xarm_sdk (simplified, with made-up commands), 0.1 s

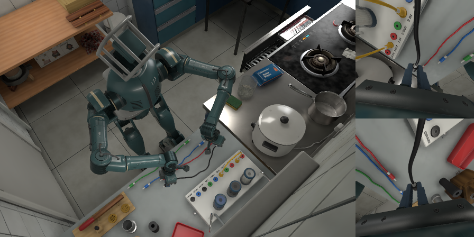R 493 -167 127, 11 -26 -96, 92 -33 20, 12. L 500 165 153, 11 27 -96, -92 -33 -20, 13. Base. Camera 839 -303 1424, -41 28 -87, 63 78 -5
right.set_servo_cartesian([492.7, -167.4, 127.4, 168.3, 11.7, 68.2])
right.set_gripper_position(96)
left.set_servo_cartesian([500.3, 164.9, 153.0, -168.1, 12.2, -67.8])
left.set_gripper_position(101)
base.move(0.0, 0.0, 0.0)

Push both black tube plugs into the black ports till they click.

right.set_servo_cartesian([497.8, -163.7, 142.1, 167.1, 3.6, 64.0])
right.set_gripper_position(0)
left.set_servo_cartesian([507.2, 153.4, 172.7, -166.9, 4.0, -63.2])
left.set_gripper_position(0)
base.move(-0.1, 0.0, 0.0)
